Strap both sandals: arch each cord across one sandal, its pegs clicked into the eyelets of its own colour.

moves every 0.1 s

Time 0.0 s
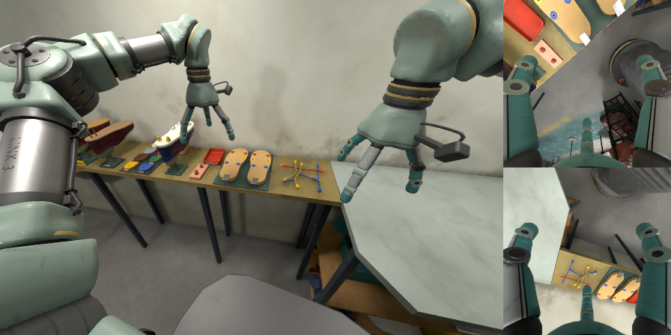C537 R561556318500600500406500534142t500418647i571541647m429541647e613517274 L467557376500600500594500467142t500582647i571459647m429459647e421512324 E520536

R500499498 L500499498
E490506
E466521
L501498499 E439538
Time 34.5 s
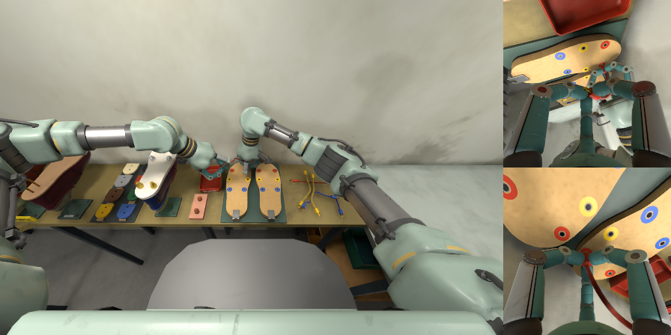C549 R498635366492600499405492470008t500487632i510505632m490506631e558580322 L478614349554581523462499592007t500517632i506496632m492494633e387550301 E500549

hold
hold
R501503499
R501506499
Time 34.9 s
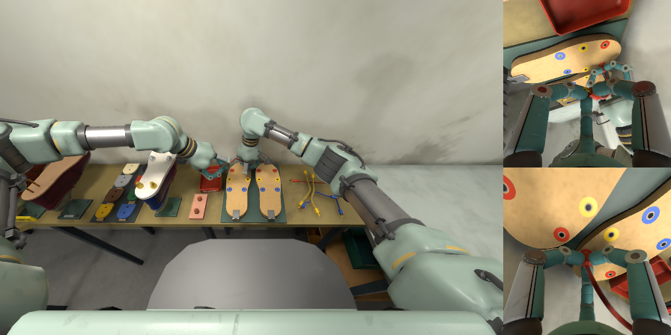C549 R498635366492600499405492470008t500487631i510505632m491506631e558580322 L478614349554581523462499592007t500517632i506496632m492494633e387550301 E500549

R501507498
R501506498
hold
hold
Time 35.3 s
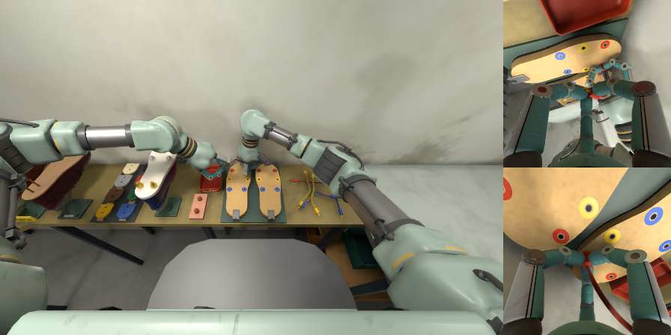C549 R498636366492600499405492470008t500487631i510505632m490506631e557581322 L478614349554581523462499592007t500518633i506496632m492494633e387550301 E500549

hold
Rm518488485
R501504498
R501506498
R501508498
hold
R501506498
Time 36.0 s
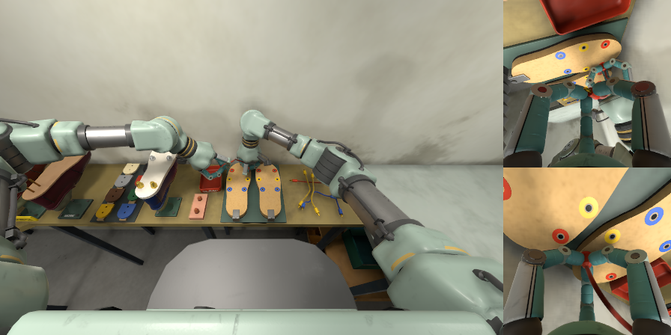C549 R498637366492600500405492470008t500487631i510505631m490505631e557581322 L478614349554581523462499592007t500518633i506496632m492494633e387550302 E500549

R501501498t500514490i480489482m520489482
R501498498
hold
hold
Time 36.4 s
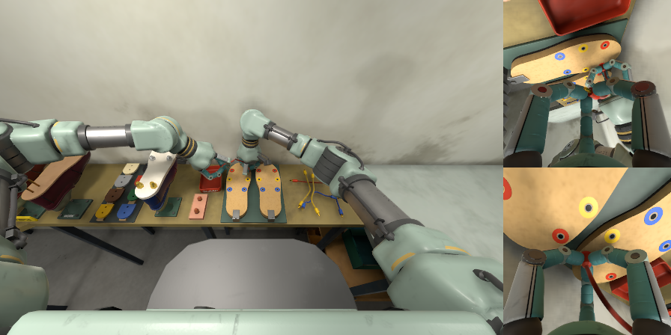C549 R498636366492600499405492470008t500487631i510505631m490505631e557581321 L478614349554581523462500592007t500518633i506496632m492494633e387550301 E500549

hold
R501497498
hold
hold
R501499498
